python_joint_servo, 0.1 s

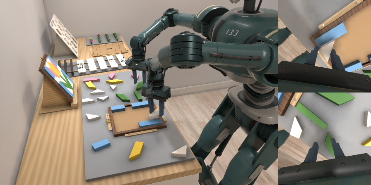R joints 83 77 -98 117 -98 78 -14, 374 -346 64, 1 1 -100, 82 -57 0, 39. L joints 104 3 -118 100 -79 61 135, 370 -36 65, -1 0 -100, 71 -71 -1, 36. Torso joints 375. Base. Camera 604 845 645, -16 -87 -47, -98 21 -6
right.servo_j([1.453, 1.340, -1.704, 2.047, -1.710, 1.354, -0.245])
right.gripper.move(0.039)
left.servo_j([1.809, 0.055, -2.061, 1.740, -1.384, 1.073, 2.358])
left.gripper.move(0.036)
torso.move(0.375)
base.move(0.000, 0.000, 0.000)

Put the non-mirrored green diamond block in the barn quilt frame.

right.servo_j([1.437, 1.410, -1.708, 2.015, -1.706, 1.328, -0.538])
left.servo_j([1.800, 0.035, -2.052, 1.715, -1.384, 1.076, 2.358])
left.gripper.move(0.000)
